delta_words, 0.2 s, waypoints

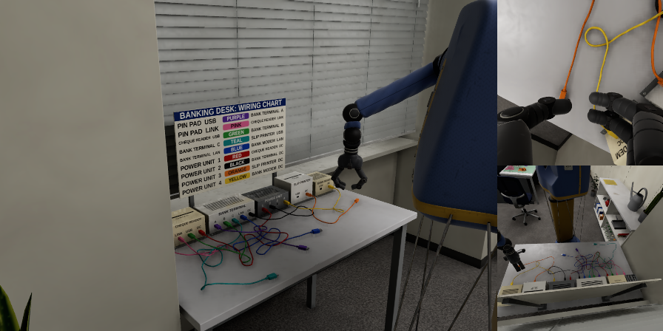R 459 647 1733, 1 100 9, -95 -2 33, 25, tips 0 -25 159, 15 23 160, -15 23 160. Camera 721, -1 29 96, 100 2 0

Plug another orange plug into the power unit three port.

R right 31 down 14 away 13 tipaway 1 cw 5 tipright 1 open 1t500500500i500500500m500500500
